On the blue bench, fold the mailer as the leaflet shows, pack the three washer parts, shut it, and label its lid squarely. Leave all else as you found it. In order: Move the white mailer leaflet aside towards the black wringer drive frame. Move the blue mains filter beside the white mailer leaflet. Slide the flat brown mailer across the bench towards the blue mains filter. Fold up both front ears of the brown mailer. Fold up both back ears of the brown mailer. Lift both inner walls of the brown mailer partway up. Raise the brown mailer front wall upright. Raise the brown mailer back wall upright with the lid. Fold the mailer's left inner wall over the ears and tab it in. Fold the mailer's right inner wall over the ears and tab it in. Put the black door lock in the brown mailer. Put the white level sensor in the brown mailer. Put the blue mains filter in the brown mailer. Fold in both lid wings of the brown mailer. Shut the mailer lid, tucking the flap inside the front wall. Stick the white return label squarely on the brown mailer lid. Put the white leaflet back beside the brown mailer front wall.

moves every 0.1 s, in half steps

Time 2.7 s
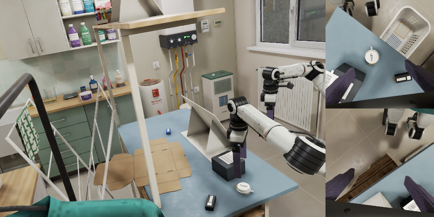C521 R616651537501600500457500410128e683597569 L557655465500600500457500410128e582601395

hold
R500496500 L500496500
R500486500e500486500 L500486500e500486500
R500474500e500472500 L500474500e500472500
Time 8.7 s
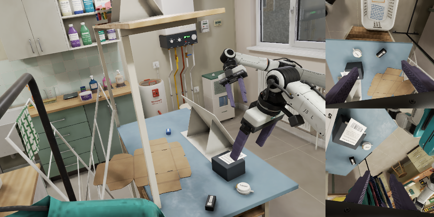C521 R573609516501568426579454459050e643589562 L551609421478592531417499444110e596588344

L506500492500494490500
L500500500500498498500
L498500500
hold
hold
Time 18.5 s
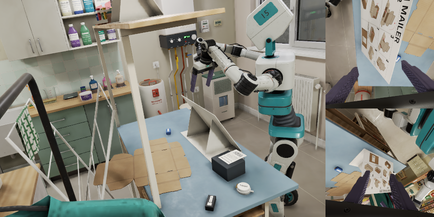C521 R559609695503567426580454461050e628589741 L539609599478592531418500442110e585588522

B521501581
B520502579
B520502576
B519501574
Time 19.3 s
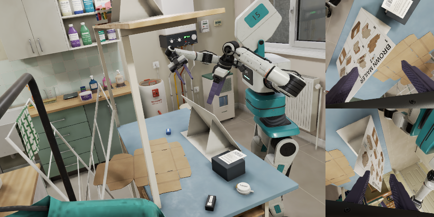C521 R524609639537567436589454503050e561589710 L550610545466592517455500411110e629588498

R500500502 B515501556
B514501552
B512500548
B511500543
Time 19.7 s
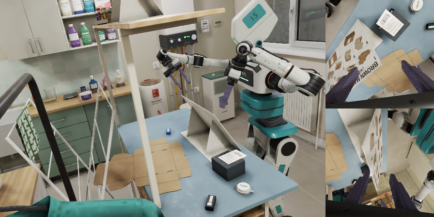C521 R518609618546568443587454517050e545589695 L560610529464592512469500405110e644588495

L500500502 B510500538
B509501533
B507500527
R500498502 L500500500 B505500522
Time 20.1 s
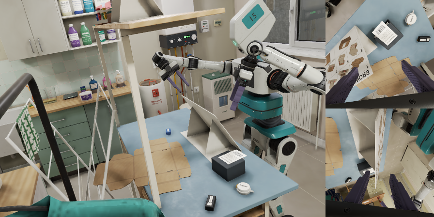C521 R517609606551568447586454524050e538589687 L566610521463592508478500403110e651588495

B504500516
L498500502 B503500511
hold
hold
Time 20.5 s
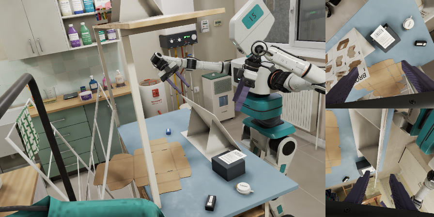C521 R517609601553568449585454527050e535589683 L568610518463592507481500402110e654588495

R500500502
hold
hold
R507514488502498498500
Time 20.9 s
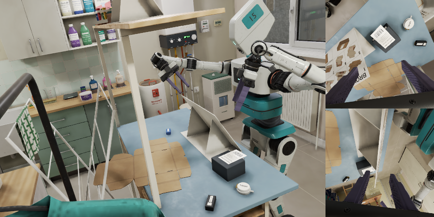C521 R517609602553567448585454527050e535589683 L568610518463592507481500402110e654588495

R517530475
R524544463502496498500
R528552459502496496500
R534556456502498496500
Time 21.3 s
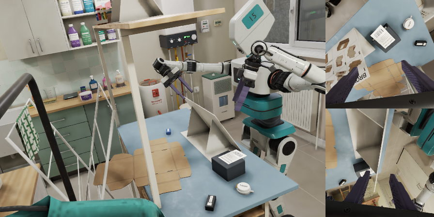C521 R522617595556567451583452529050e534594680 L568610518463592507481500402110e654588495

R538556456
R540554460e496522502
R538550462500500500500
R531536473
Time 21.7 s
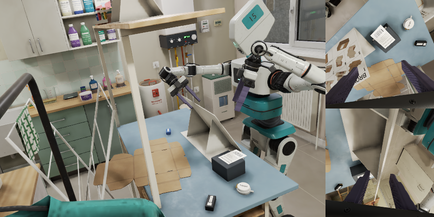C521 R530630586557567452582451529050e533599680 L568610518463592507481500402110e654588495

R519522483
R510510494500500500500
hold
hold
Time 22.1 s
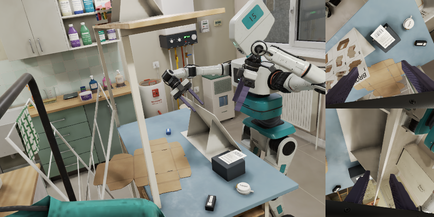C521 R533633583557567452582451529050e533601680 L568610518463592507481500402110e654588495

R498500500500500500460
R498500500500500500460
R500500500500500500460
hold
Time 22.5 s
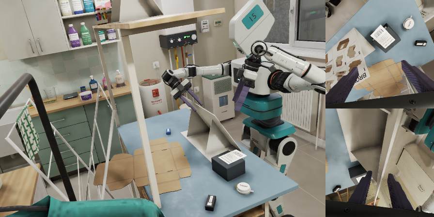C521 R533633583557567452582451529030e533601679 L568610518463592507481500402110e654588495

R500500500500500500460
hold
hold
hold
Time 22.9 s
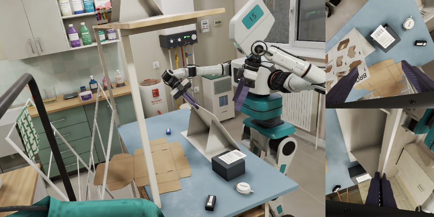C521 R533632583557567452582451529003e533601679 L568610518463592507481500402110e654588495

hold
R500500500
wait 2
R500492500
R500482500
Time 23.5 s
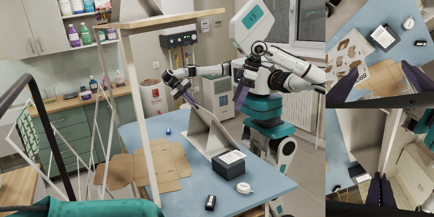C521 R533632583557567452582451529003e533601679 L568610518463592507481500402110e654588495

R500462500
R500450500
R500452498
R500462500e504478496
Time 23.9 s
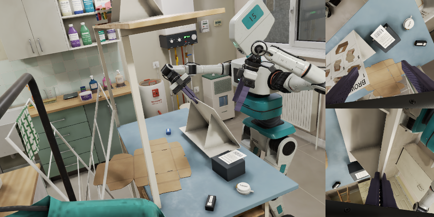C521 R533623583556567452583451529003e533597678 L568610518463592507481500402110e654588495

R500480500
R500494500
hold
hold
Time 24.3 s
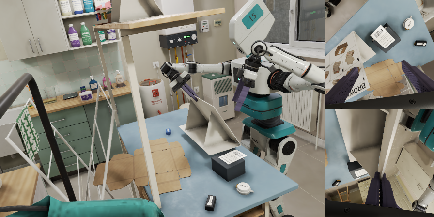C521 R533621583556567452583451529003e534595677 L568610518463592507481500402110e654588495

R495498516500508498500
R486498537500518498500
R471498561500526500500
R461500578500530500500e509502604
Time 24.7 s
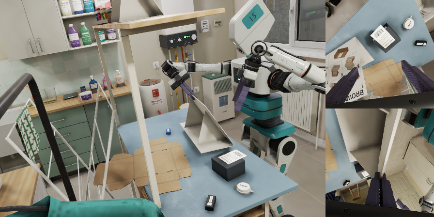C521 R528621593548567443586452516003e533596690 L568610518463592507481500402110e654588495

R456498592500532498500e519500611
R453498602500534498500
R451498606502536498500
R451498606502536498500
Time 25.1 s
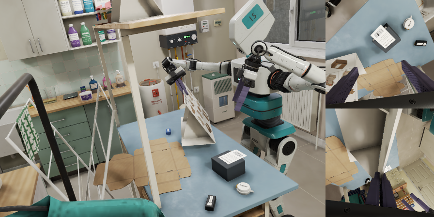C521 R517620615531567432587451491003e540597715 L568610518463592507481500402110e654588495

R453498604500538498500e550508594
R453500604500540500500e556506588
R451500604500540500500e560504577
R451498604500540498500
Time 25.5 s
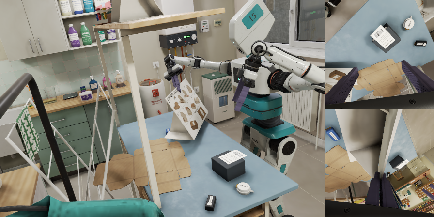C521 R507621639509567426580451465003e552599735 L568610518463592507481500402110e654588495

R451498604500540498500
R451498604500540500500
R451500602500540500500
R451500602500540498500
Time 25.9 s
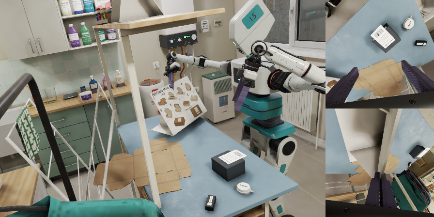C521 R495620662485567427565451442003e564602746 L568610518463592507481500402110e654588495

R451500604500538498500
R451498604500536500500
R451498604500536500500
R451498604500534500500
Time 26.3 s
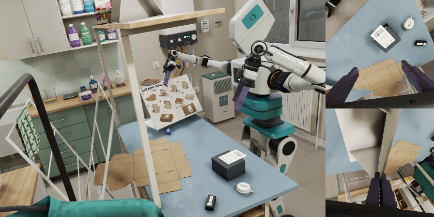C521 R484620685466567434546451426003e573604752 L568610518463592507481500402110e654588495

R451498604500532500500
R452502600500528500500
R460520588500518500500
R467538570498510500500
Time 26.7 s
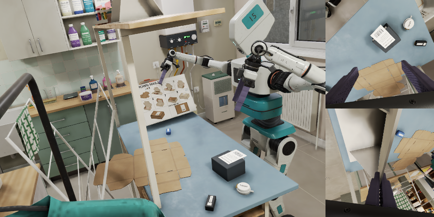C521 R474623706455567441533451419003e575605753 L568610518463592507481500402110e654588495

R480546539
R495544512
R500530500
R502516500
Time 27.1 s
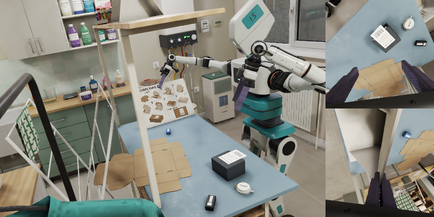C521 R473632709454567441532451419003e576606754 L568610518463592507481500402110e654588495

R502508500
R500504500500500500540
R500504500502500500540
R500502498502500500540
R500502498500500500540
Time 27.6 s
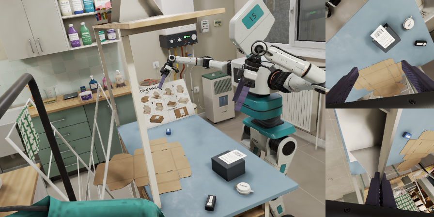C521 R473632709454567441532451419003e576606754 L568610518463592507481500402110e654588495

R500502500500500500540
R500500500502500500525
R500500500
hold
